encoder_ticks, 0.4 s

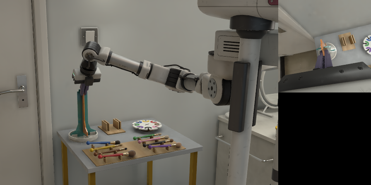R joints 34 81 -69 83 -131 94 60, 931 7 1018, 49 -19 -85, -36 -93 0, 3. Torso joints 665. Camera -276 965 1377, 66 -72 -23, -74 -68 1
2432,2966,1258,2989,554,3119,2733,3,665

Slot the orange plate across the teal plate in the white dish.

2432,2963,1256,2989,552,3116,2733,0,665
